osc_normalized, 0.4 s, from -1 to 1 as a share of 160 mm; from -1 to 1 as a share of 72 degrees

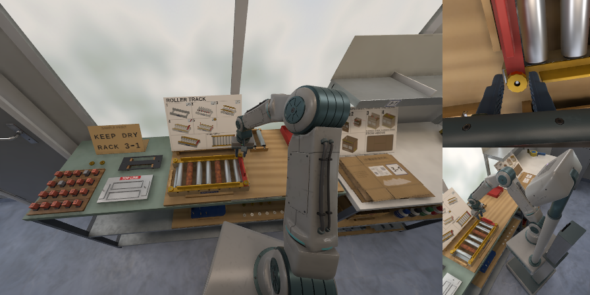R 526 233 95, 0 0 -100, -32 95 0, 32. Base. Head 18 48. Camera -2 175 732, 64 21 -74, 31 -95 0

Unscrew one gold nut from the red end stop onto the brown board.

[0.003, -0.002, 0.000, -0.003, 0.002, -0.665, 0.42, 0.000, 0.000, 0.000, 0.000, 0.000]
